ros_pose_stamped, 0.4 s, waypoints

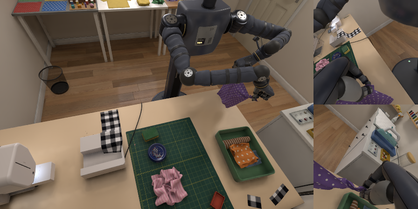R 535 153 1042, 8 0 -100, 12 99 1, 0, tips 13 40 125, 17 51 126, 6 45 63, -10 43 56, -22 42 51. L 309 159 1042, -16 1 -99, 3 100 0, 0, tips 14 -38 125, 16 -52 126, 7 -45 63, -10 -43 56, -22 -42 51. Base. Camera 874 -573 1677, -54 23 -81, 28 96 8
right_pose: {position: {x: 0.5353, y: 0.1529, z: 1.0418}, orientation: {x: 0.060, y: 0.997, z: 0.000, w: 0.042}}
right_gripper: {position: 0.0000}
right_thumb: {thumb_x: 0.0130, thumb_y: 0.0397, thumb_z: 0.1252}
right_index: {index_x: 0.0171, index_y: 0.0514, index_z: 0.1257}
right_middle: {middle_x: 0.0063, middle_y: 0.0448, middle_z: 0.0627}
right_ring: {ring_x: -0.0101, ring_y: 0.0427, ring_z: 0.0556}
right_little: {little_x: -0.0219, little_y: 0.0418, little_z: 0.0509}
left_pose: {position: {x: 0.3089, y: 0.1589, z: 1.0415}, orientation: {x: -0.016, y: -0.997, z: -0.003, w: 0.080}}
left_gripper: {position: 0.0000}
left_thumb: {thumb_x: 0.0143, thumb_y: -0.0385, thumb_z: 0.1251}
left_index: {index_x: 0.0165, index_y: -0.0520, index_z: 0.1258}
left_middle: {middle_x: 0.0066, middle_y: -0.0448, middle_z: 0.0628}
left_ring: {ring_x: -0.0100, ring_y: -0.0434, ring_z: 0.0557}
left_little: {little_x: -0.0218, little_y: -0.0417, little_z: 0.0506}
base: {forward: 0.0000, left: 0.0000, turn_left: 0.000}

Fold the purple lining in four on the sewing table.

right_pose: {position: {x: 0.5354, y: 0.1529, z: 1.0418}, orientation: {x: 0.078, y: 0.996, z: 0.002, w: 0.038}}
right_thumb: {thumb_x: 0.0177, thumb_y: 0.0670, thumb_z: 0.1138}
right_index: {index_x: 0.0208, index_y: 0.0271, index_z: 0.1137}
right_middle: {middle_x: 0.0063, middle_y: 0.0442, middle_z: 0.0633}
right_ring: {ring_x: -0.0106, ring_y: 0.0425, ring_z: 0.0558}
right_little: {little_x: -0.0215, little_y: 0.0418, little_z: 0.0510}
left_pose: {position: {x: 0.3088, y: 0.1586, z: 1.0414}, orientation: {x: -0.016, y: -0.997, z: -0.003, w: 0.080}}
left_thumb: {thumb_x: 0.0173, thumb_y: -0.0646, thumb_z: 0.1143}
left_index: {index_x: 0.0215, index_y: -0.0273, index_z: 0.1139}
left_middle: {middle_x: 0.0066, middle_y: -0.0446, middle_z: 0.0635}
left_ring: {ring_x: -0.0101, ring_y: -0.0430, ring_z: 0.0557}
left_little: {little_x: -0.0212, little_y: -0.0413, little_z: 0.0509}
